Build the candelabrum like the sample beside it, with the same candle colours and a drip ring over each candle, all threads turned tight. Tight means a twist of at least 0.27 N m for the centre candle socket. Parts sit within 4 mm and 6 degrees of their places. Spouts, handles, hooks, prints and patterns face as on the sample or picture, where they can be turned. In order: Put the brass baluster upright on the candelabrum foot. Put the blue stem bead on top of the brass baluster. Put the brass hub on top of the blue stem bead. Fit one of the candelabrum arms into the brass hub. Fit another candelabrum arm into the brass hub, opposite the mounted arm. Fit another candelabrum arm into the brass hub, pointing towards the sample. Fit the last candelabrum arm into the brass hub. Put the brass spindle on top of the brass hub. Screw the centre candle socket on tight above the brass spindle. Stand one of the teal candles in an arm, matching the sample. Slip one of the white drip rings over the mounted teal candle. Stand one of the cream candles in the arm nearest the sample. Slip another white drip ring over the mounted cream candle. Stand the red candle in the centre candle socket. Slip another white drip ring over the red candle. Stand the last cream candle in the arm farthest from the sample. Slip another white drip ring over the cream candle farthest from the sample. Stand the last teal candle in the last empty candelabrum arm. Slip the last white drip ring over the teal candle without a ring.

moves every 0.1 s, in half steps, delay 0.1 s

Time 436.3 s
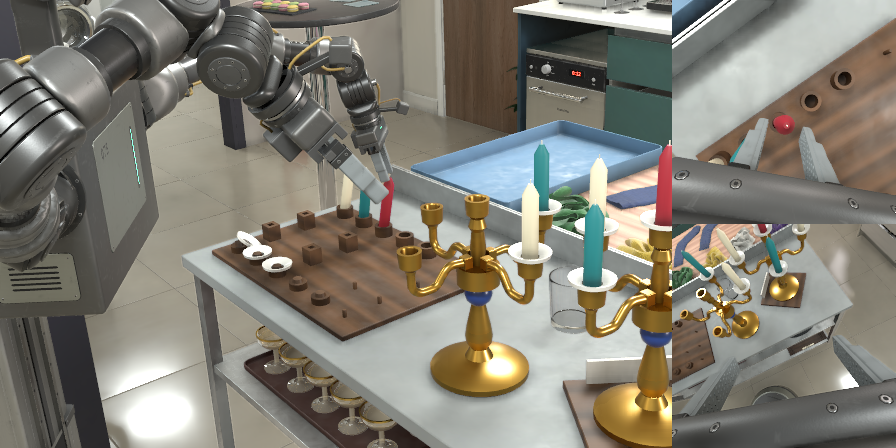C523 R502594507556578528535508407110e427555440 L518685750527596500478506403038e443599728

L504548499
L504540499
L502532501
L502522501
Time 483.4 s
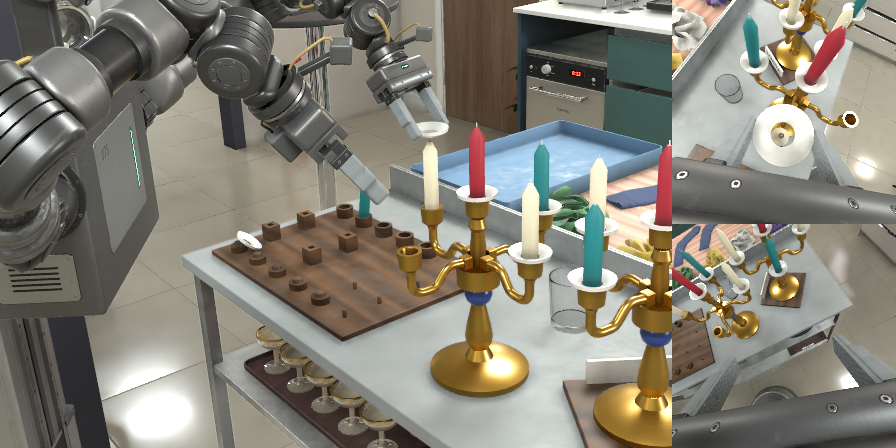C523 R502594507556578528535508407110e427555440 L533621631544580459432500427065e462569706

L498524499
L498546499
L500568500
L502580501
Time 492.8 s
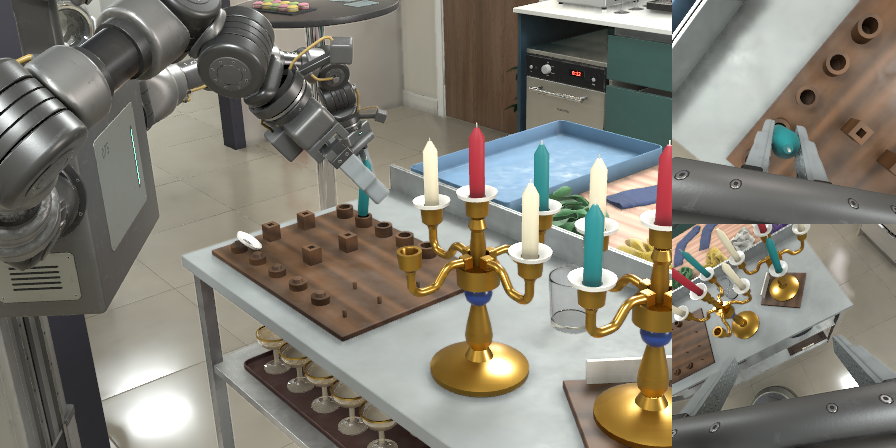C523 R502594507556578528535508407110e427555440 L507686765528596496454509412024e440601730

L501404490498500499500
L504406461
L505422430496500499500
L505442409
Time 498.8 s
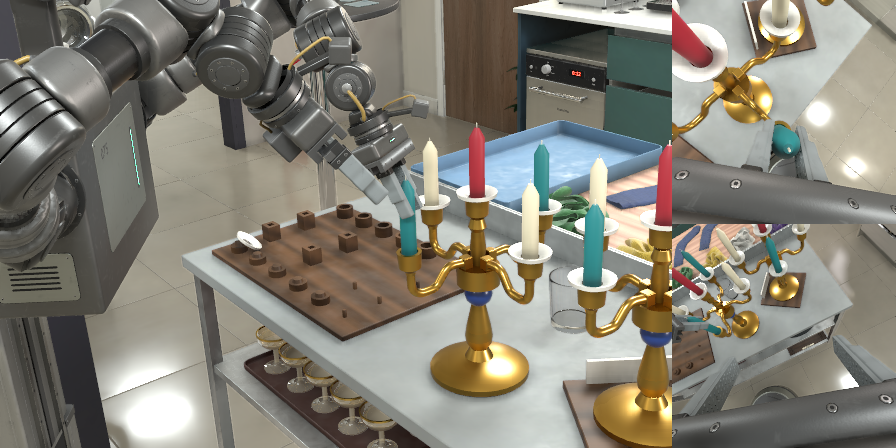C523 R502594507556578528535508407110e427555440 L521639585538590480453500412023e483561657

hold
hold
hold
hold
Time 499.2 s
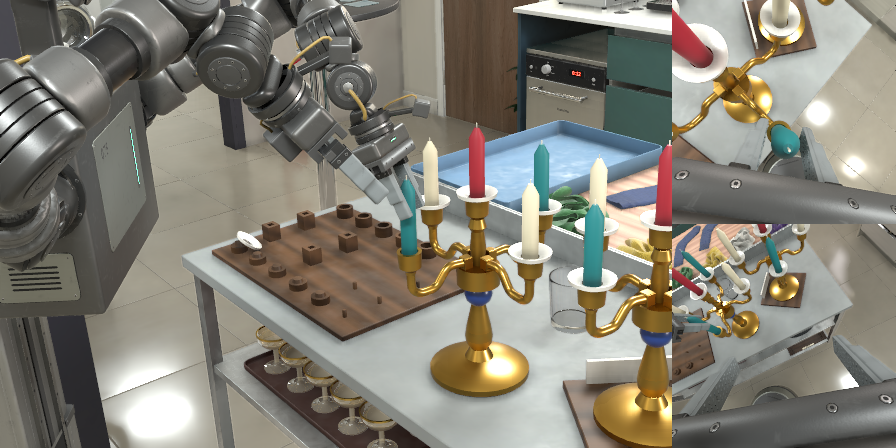C523 R502594507556578528535508407110e427555440 L521639585537591480453500412037e483561657

hold
L498500499
hold
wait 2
L477500512
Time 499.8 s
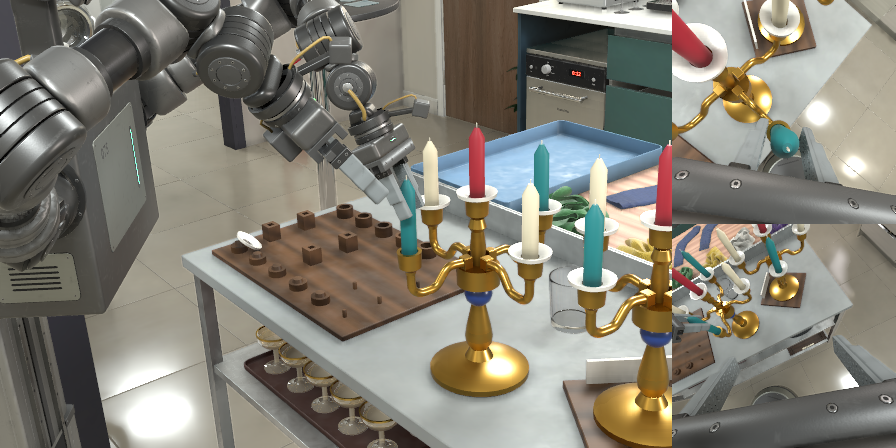C523 R502594507556578528535508407110e427555440 L521639585537591480453500412037e483561657

L454500527
L440504546499498502500
L437512562501496504500
L451524583500494506500e482504570
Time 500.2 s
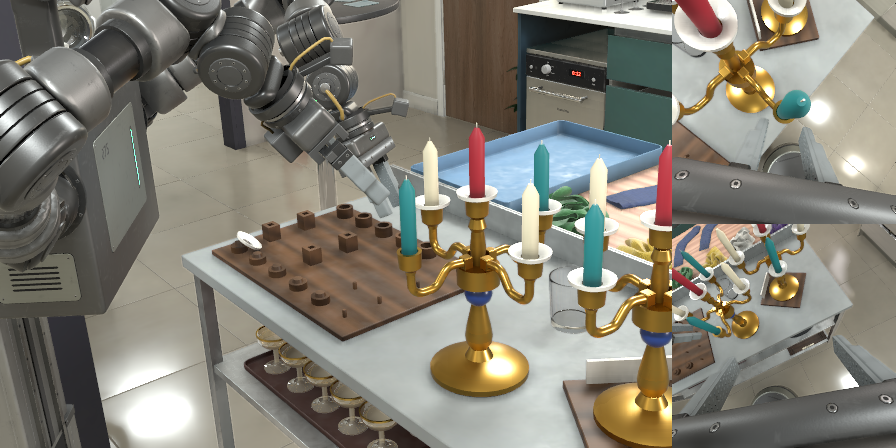C523 R502594506556578528535508407110e427555440 L512639592537591480453500411037e481560662

L469534599500492508540e479516586
L479540607501490509540e478528596
L481540607501490509540e473532592
L479540607501490509532e468538595
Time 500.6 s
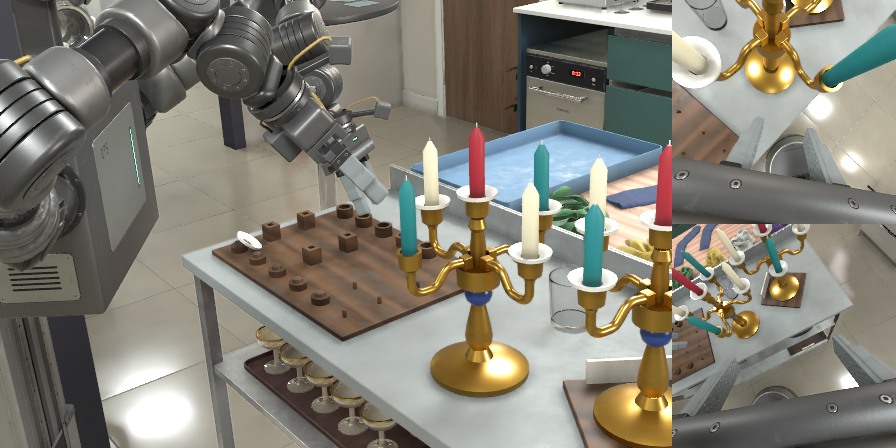C523 R502594507556578528535508407110e427555440 L505646612534593483459498409055e477563679

L477538606499490510500e458536594
L477540606501490509500
L477538606501490509500
L478538604501490509500
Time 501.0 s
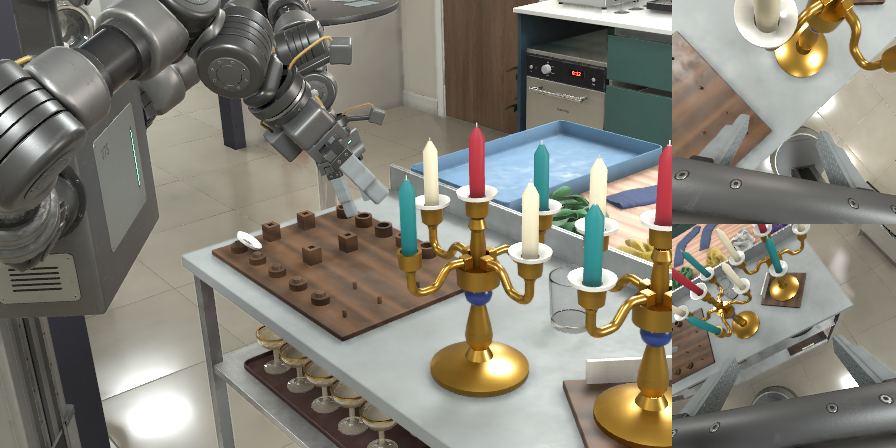C523 R502594507556578528535508407110e427555440 L501654634529595485466496406079e469570699

L479540607501490509500
L477540608501490509500
L474538605501490509500
L466540602501490509500e427538559
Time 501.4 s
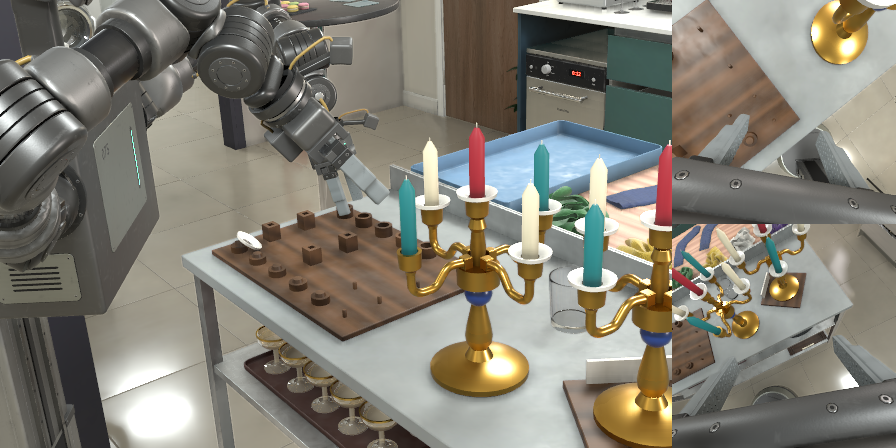C523 R502594507556578528535508407110e427555440 L495664659523596487474494404079e452583720

L462540601502490507500e422536555
L457538598502490507500
L453540596503490509500
L447540595503488509500
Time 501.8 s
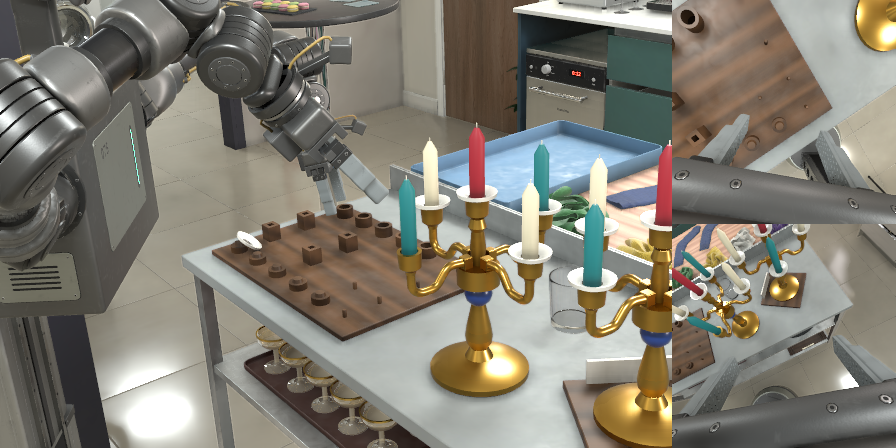C523 R502594507556578528535508407110e427555440 L487672680518598490481493402079e435591731

L442540591502488507500
L437538587502490507500
L433538586504490508500
L432538584504490508500
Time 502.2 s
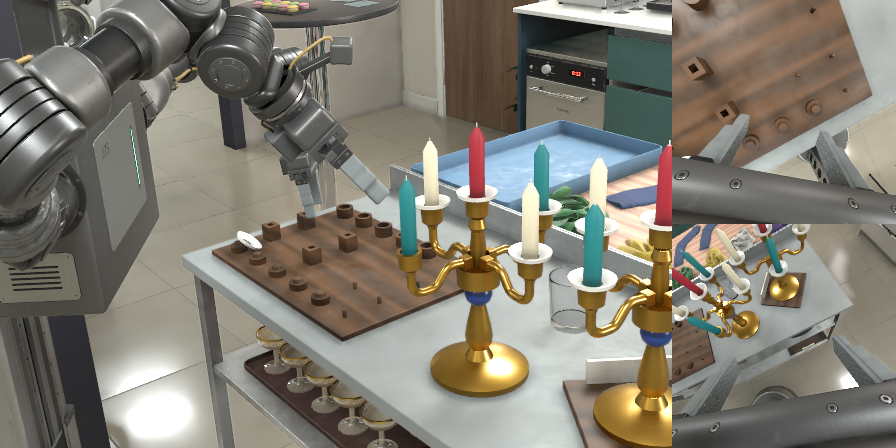C523 R502594507556578528535508407110e427555440 L474680699513599493489494401079e416601738

L431538581502490507500
L429538580502490507500
L428538582504488508500e422518503
L428540582504488508500e433498500
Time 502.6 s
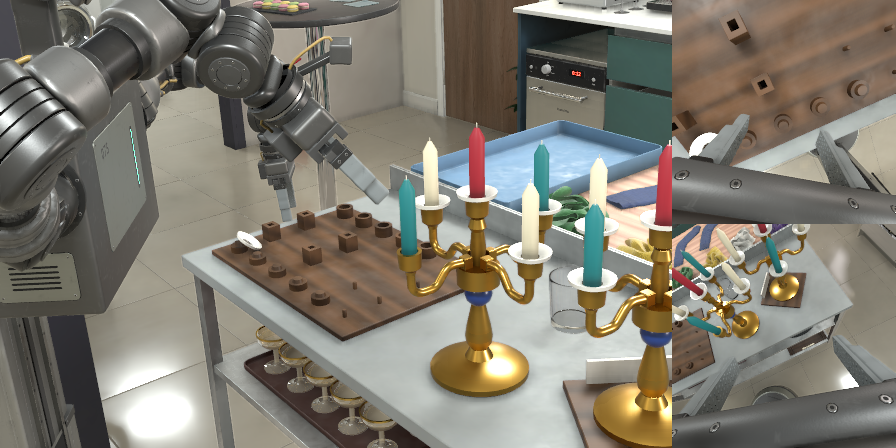C523 R502594507556578528535508407110e427555440 L461687714510599494496495400079e402607739

Re499500502 L428538582504490508500e438486497
L431536581504490508500
L430536583504490508500
L433540580505490506500
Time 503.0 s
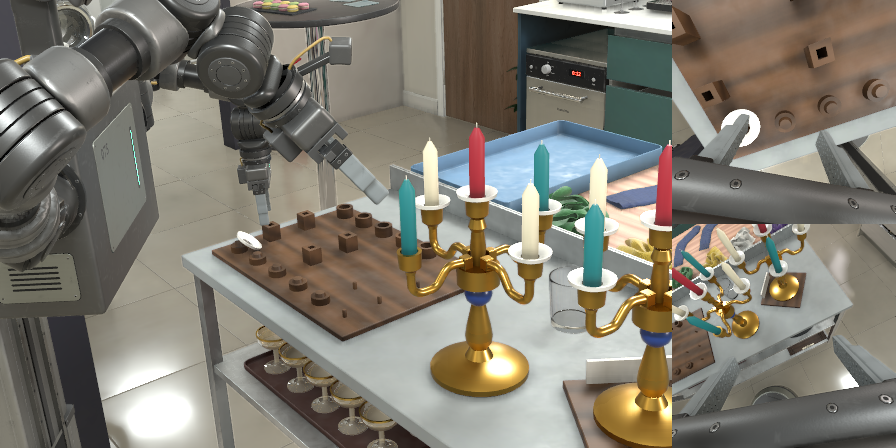C523 R502594507556578528535508407110e427555440 L446695731504600497504497400079e388606739

L436542572505490506500
L455542549503494505500
L478540524
L493528508502498501500
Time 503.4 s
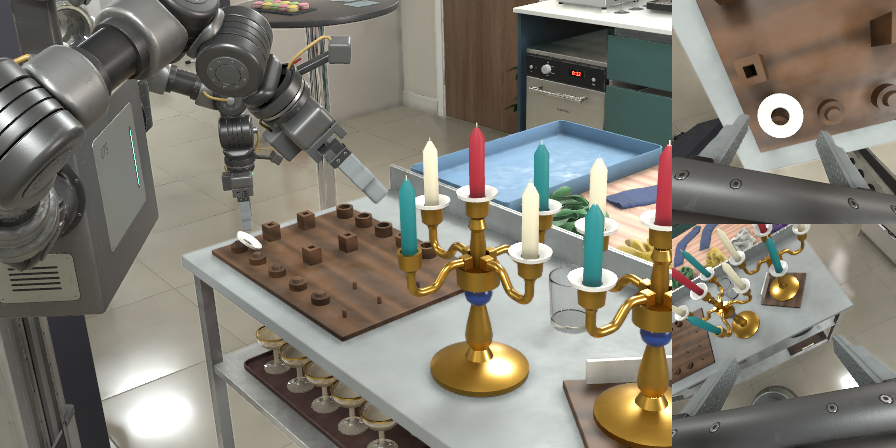C523 R502594507556578528535508407110e427555440 L435704744500600499509499400079e382606738

hold
hold
hold
hold
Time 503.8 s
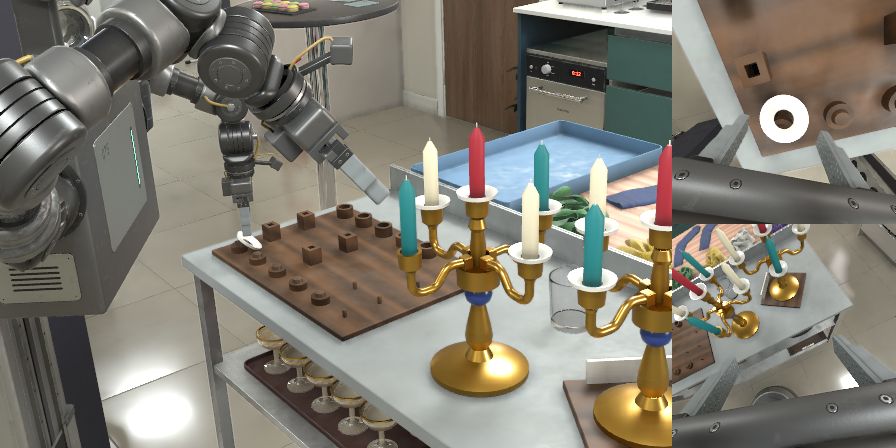C523 R502594507556578528535508407110e427555440 L434707744500600500510500401079e382606738

L503512499497498503500
L504526499494496505500
L504536499
L502538501
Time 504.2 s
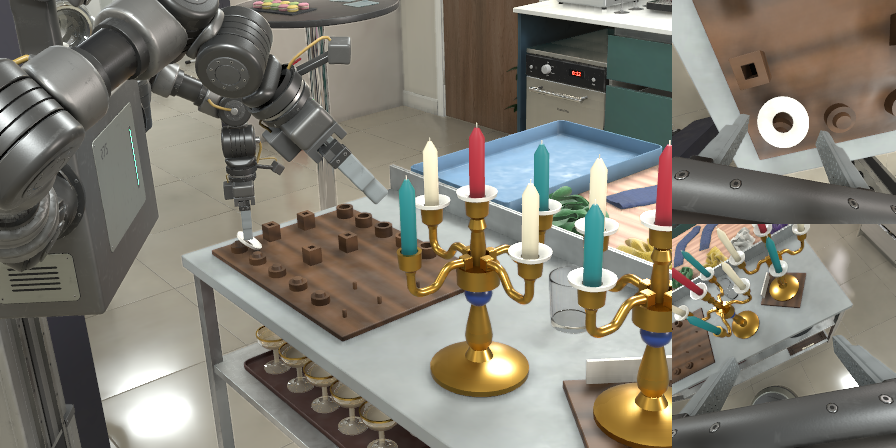C523 R502594507556578528535508407110e427555440 L435710744498600497512498401079e386606738

L498532499499500502500e520512502
L498522499e513506500
L498510499e504502499
L498504499
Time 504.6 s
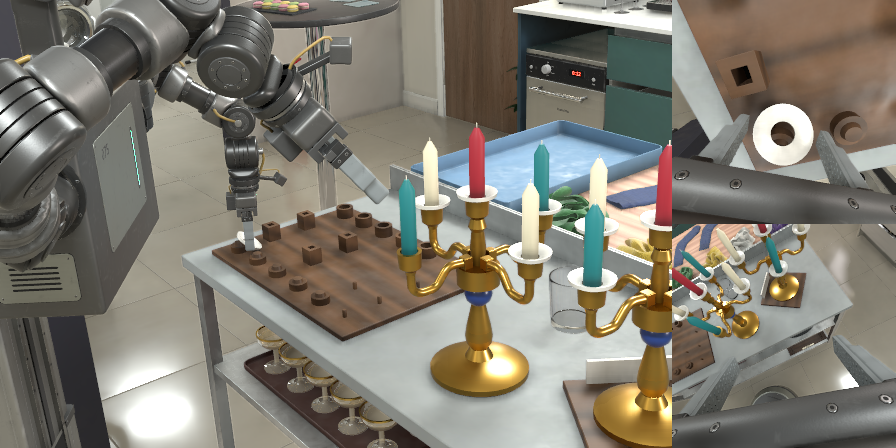C523 R502594507556578528535508407110e427555440 L435716744497600497512497401079e390608739

hold
L502500501500500500497
L500498500
hold
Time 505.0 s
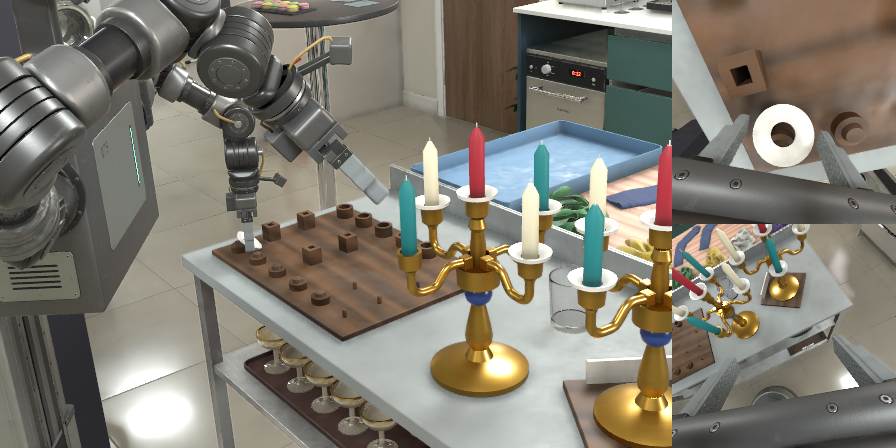C523 R502594507556578528535508407110e427554440 L435716744498600497512497401079e390607739

hold
L500500500
hold
hold
L500500500500500500497
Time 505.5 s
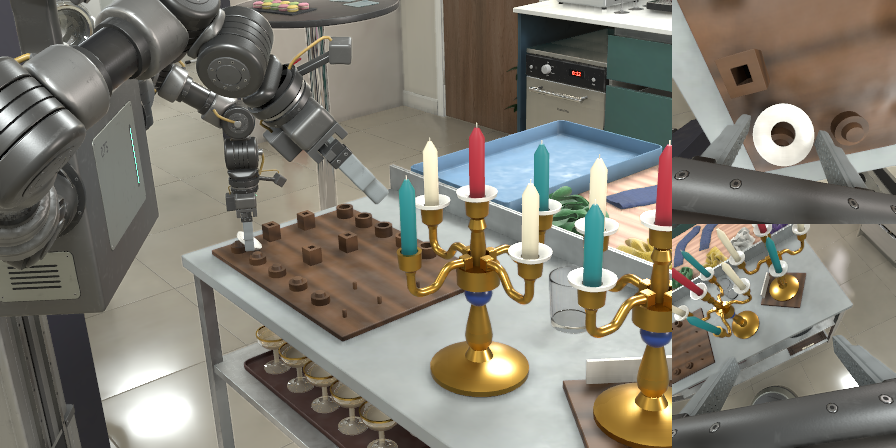C523 R502594507556578528535508407110e427554440 L435716744498600497512497401076e390607739

hold
L500500500500500500497
hold
L500500500500500500497
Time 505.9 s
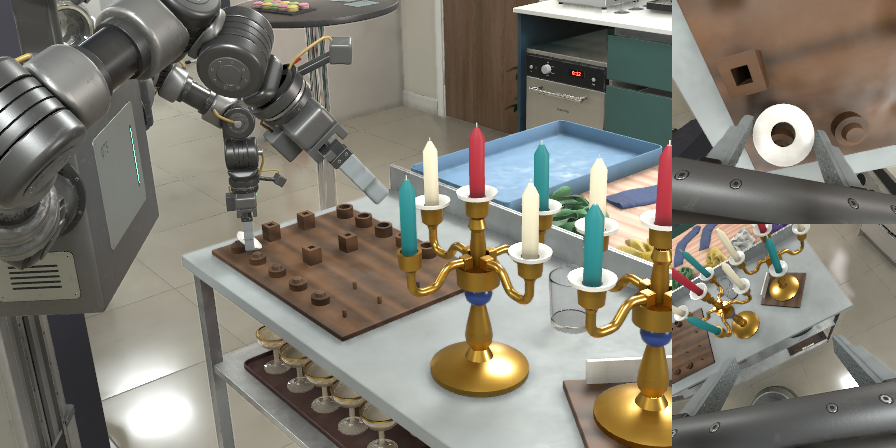C523 R502594507556578528535508407110e427554440 L435716744498600497512497401070e390607739

hold
L501500498500500500497
hold
L500498500500500500497
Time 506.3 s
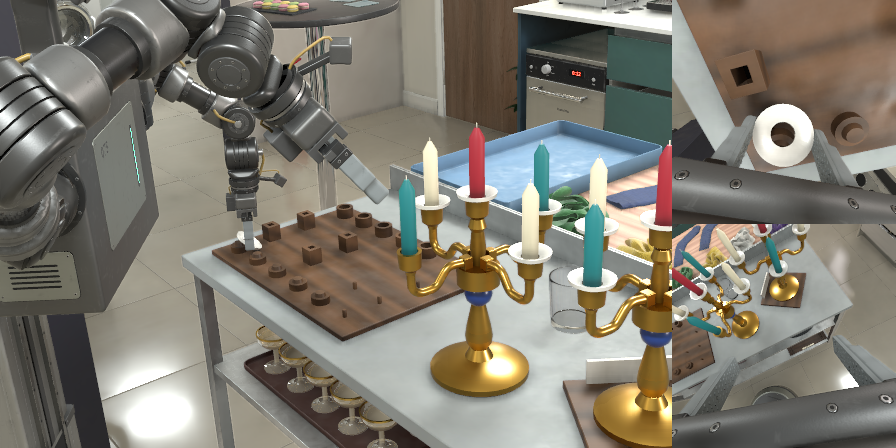C523 R502594507556578528535508407110e427554440 L435717744498600497512497401065e390607739

hold
hold
hold
hold
L500476500
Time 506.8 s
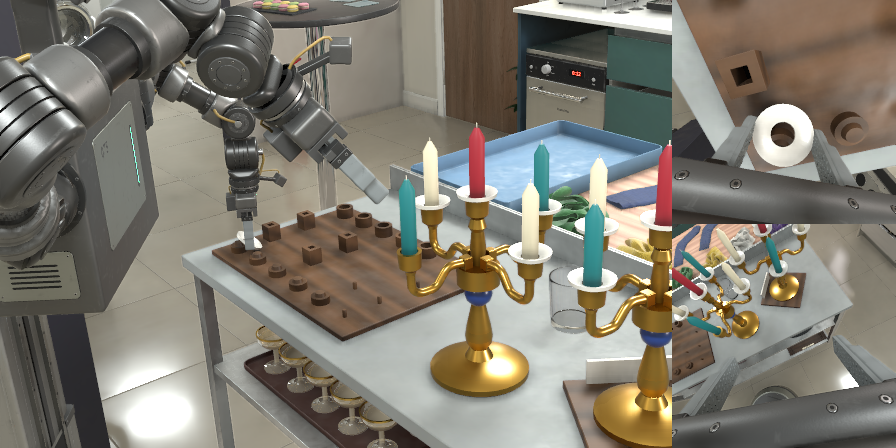C523 R502594507556578528535508407110e427554440 L435716744498600497512497401064e390607739

L501452496
L510438480499504497500
L523436459497510497500
L538438439493514496500
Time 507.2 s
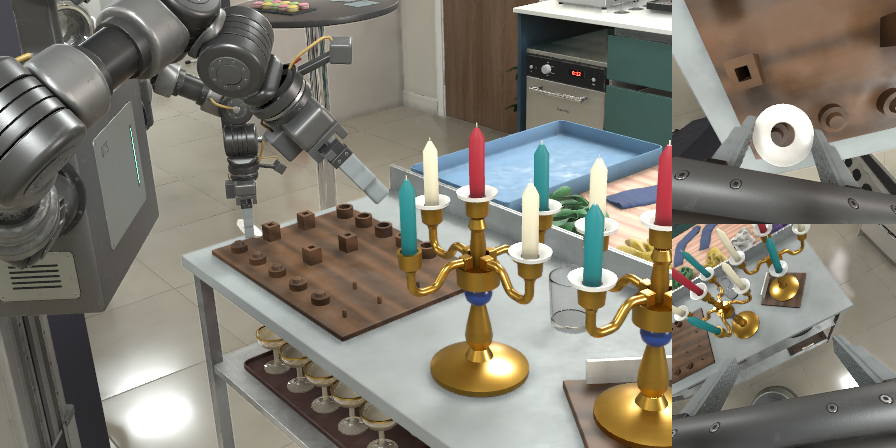C523 R502594507556578528535508407110e427554440 L437707742499600496510496401064e386606738

L549438423492516493500
L556438415492518493500
Re499500502 L557438413492518493500e534484504
L555438412492518493500e541478504
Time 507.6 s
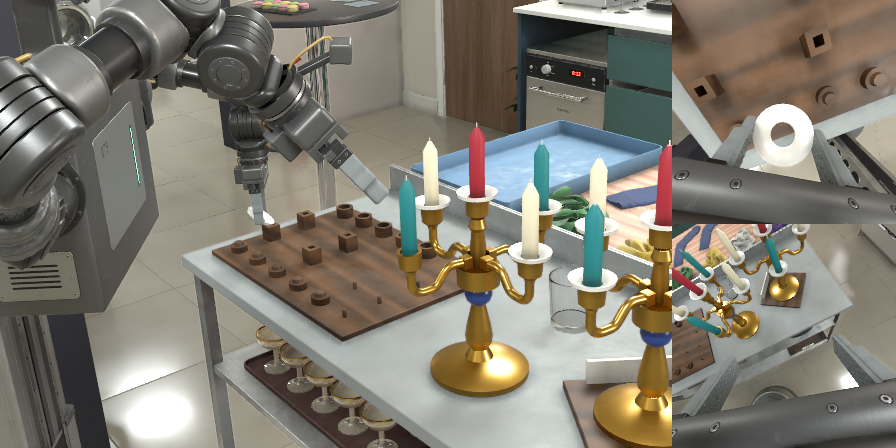C523 R502594507556578528535508407110e427554440 L447693726503600491498491400064e387605739

L550440413492518493500
L553438412490520493500
L554438414490520491500
L556438415492518491500
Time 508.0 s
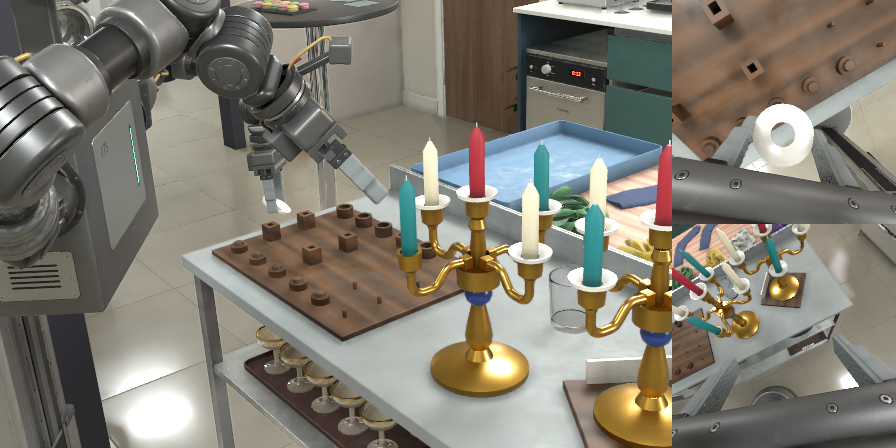C523 R502594507556578528535508407110e427554440 L459679705507598484482485403064e399602739

L556438415492518491500
L555438412492518491500
L555438412493518489500
L555436412493518489500
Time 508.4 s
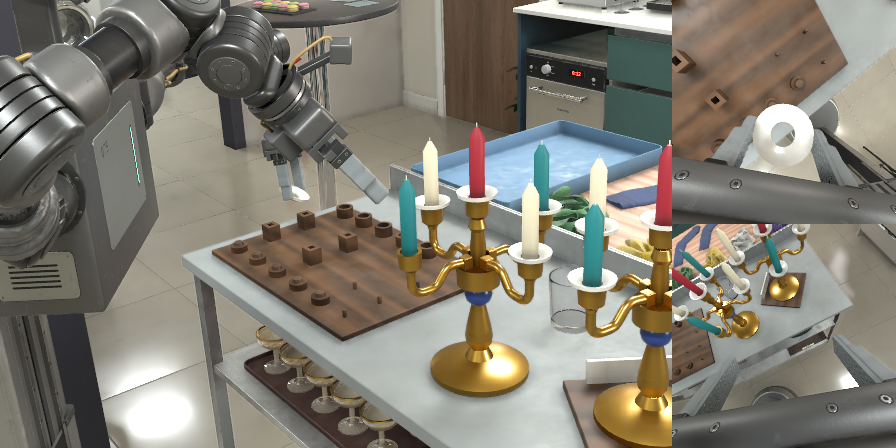C523 R502594507556578528535508407110e427554440 L469667690511597479470483406064e410602739

L555436412493518489500
L553438412493518489500e581476477
L554438414493518489500e573456475
L554436414493518487500e568444469
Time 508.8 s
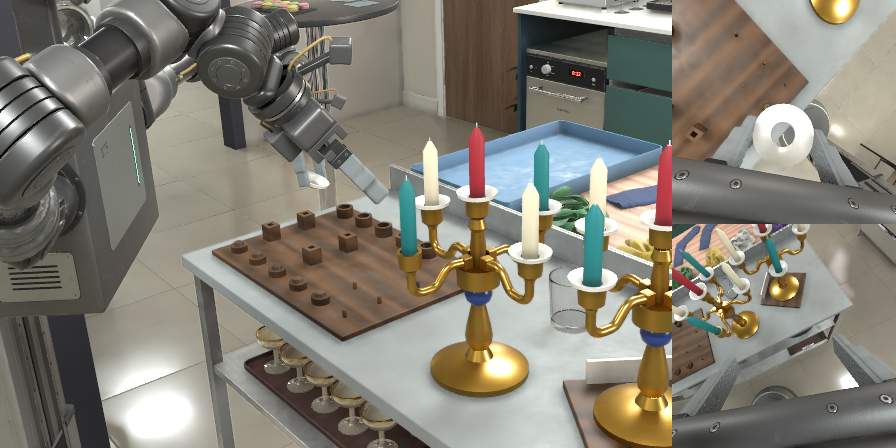C523 R502594507556578528535508407110e427554440 L480654671515595473457482412064e427598735

L555434412493518487500e566434462
L552438414493516487500e561438460
L554436414493516487500e560444456
L554436414493516487500
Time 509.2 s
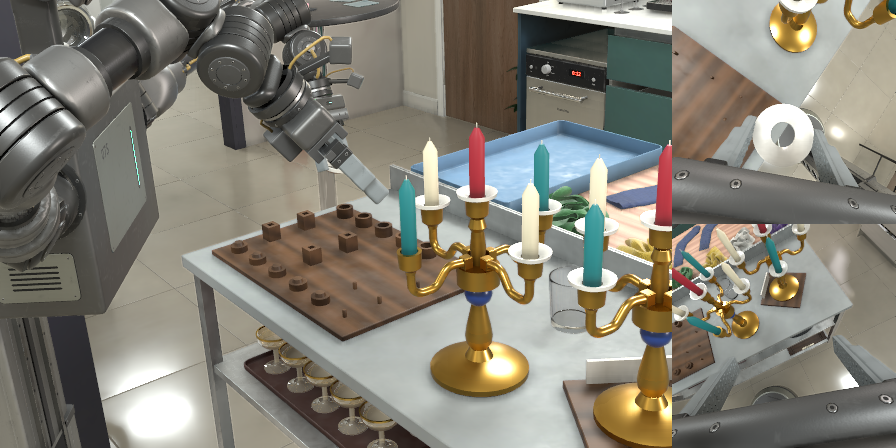C523 R502594507556578528535508407110e427555440 L492641653520592467445482419064e442585727

L554436414495518488500
L554438414496518486500
L553440412494516486500
L550446409494516486500
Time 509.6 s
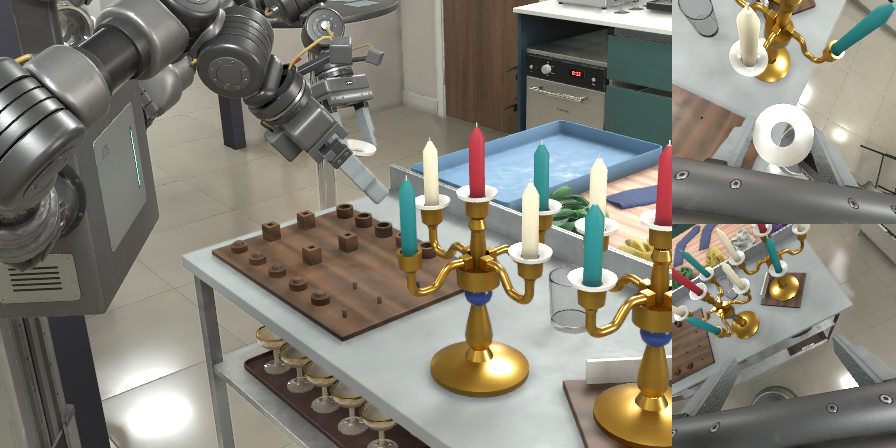C523 R502594507556578528535508407110e427555440 L503628635523589461433485427064e455576716

L547452404497516484500e550462434
L543462396497516484500
L538472390495516484500
L531484386495516484500
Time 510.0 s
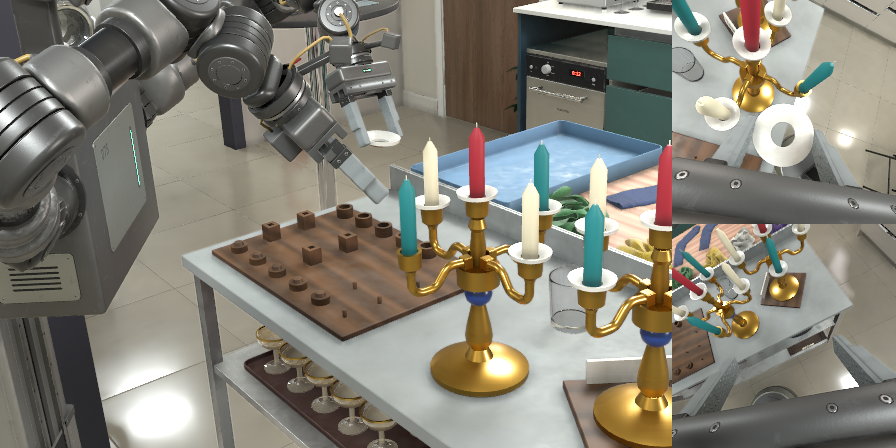C523 R502594507556578528535508407110e427555440 L513619614527585456424491436064e466569702

L529492387497516484500
L525498393497514484500
L521502406496512486500
L513516437497508491500e524504455
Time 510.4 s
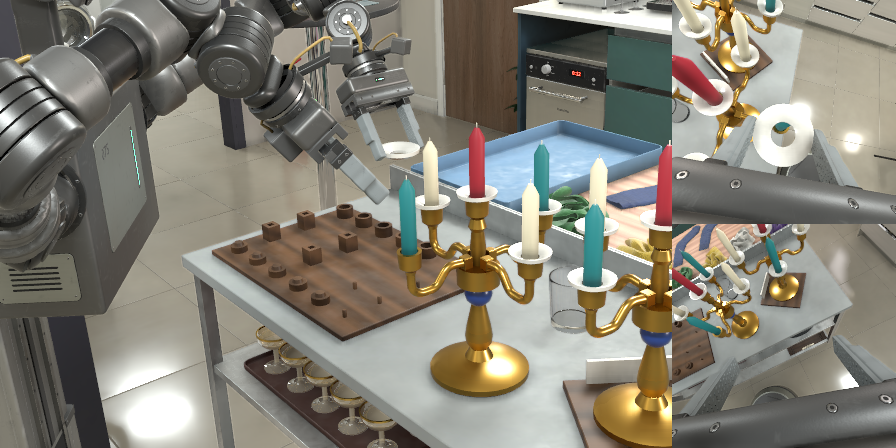C523 R502594507556578528535508407110e427555440 L518617591531581450417498445064e476567686

L506524468
L500520492
hold
hold
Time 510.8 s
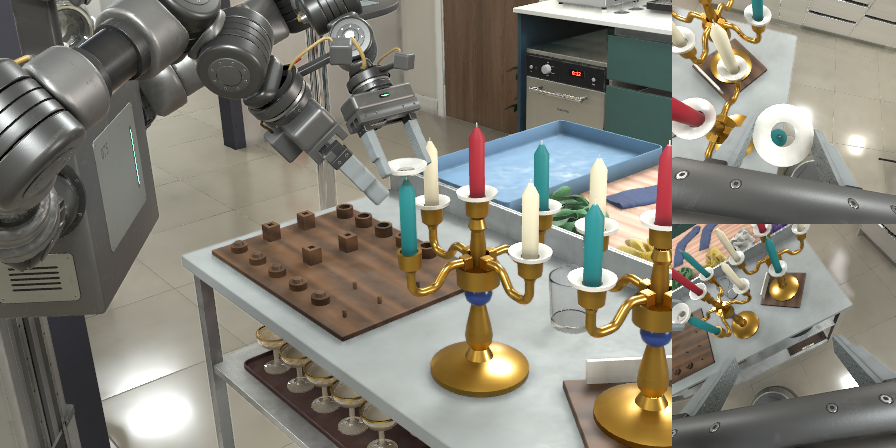C523 R502594507556578528535508407110e427554440 L520621585532580449415500447064e480568679

hold
hold
hold
L502500501502500501500
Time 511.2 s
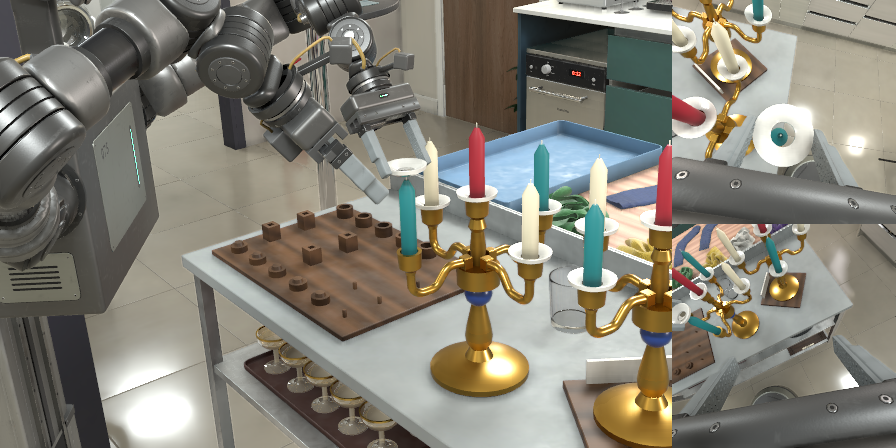C523 R502594507556578528535508407110e427555440 L520621585532580449415500447064e480569679

L501506503
L501526503
L499548502
L500568500
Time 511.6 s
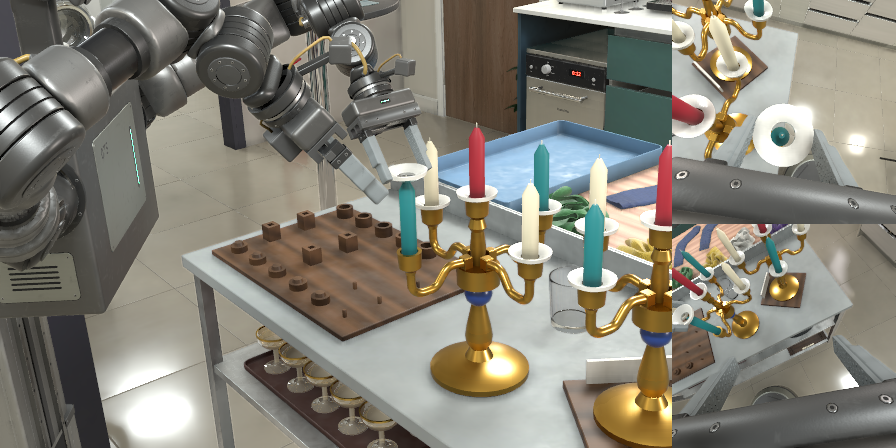C523 R502594507556578528535508407110e427555440 L520626585532580449415500447064e481571679

L500582500
L500586500
L500582500
L497578501
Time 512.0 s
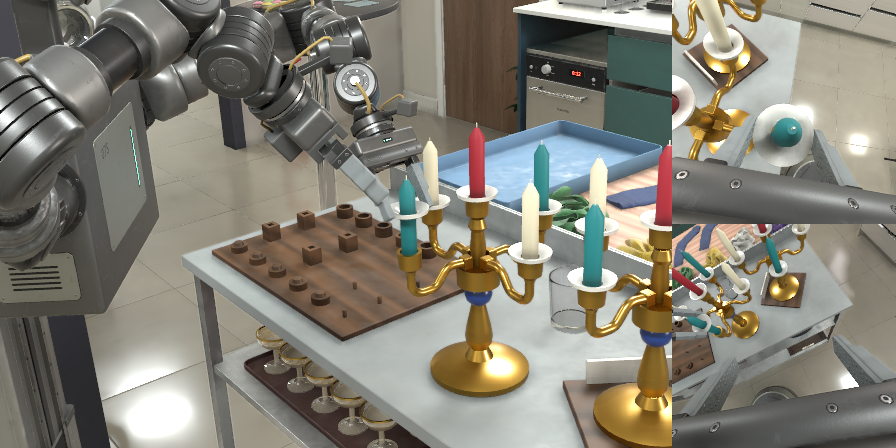C523 R502594507556578528535508407110e427554440 L520641585532580449415500447064e484580680

L497566501
L497546501
L500530500
L500516500
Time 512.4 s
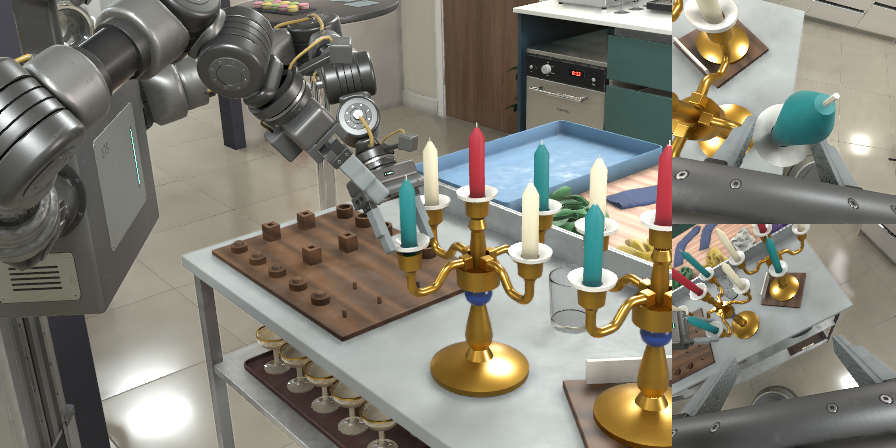C523 R502594507556578528535508407110e427554440 L520653585532580449415500447064e486590680

hold
hold
L500502500502502501516
Le499488496
